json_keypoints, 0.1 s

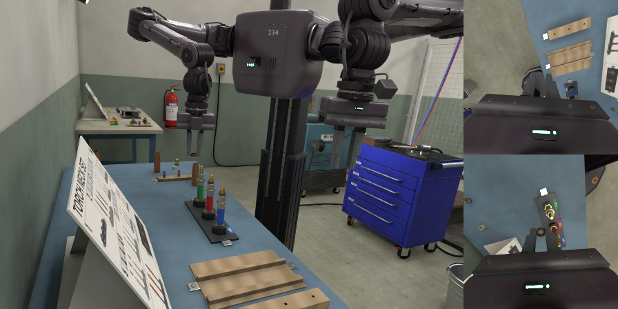R 366 -70 193, 1 0 -100, -74 67 -1, 19. L 448 400 286, 0 0 -100, 63 -78 0, 20. Base. Camera 1042 561 434, -79 -57 -25, -60 80 8
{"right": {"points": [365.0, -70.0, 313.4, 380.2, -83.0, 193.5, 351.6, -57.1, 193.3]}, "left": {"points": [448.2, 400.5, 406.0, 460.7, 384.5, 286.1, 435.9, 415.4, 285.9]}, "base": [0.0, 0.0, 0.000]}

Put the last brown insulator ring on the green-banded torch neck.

{"right": {"points": [339.3, -62.2, 305.2, 347.5, -68.6, 185.2, 331.7, -56.3, 185.1]}, "left": {"points": [448.7, 400.5, 405.9, 461.3, 384.5, 286.0, 436.4, 415.4, 285.8]}, "base": [-0.1, 0.0, 0.000]}
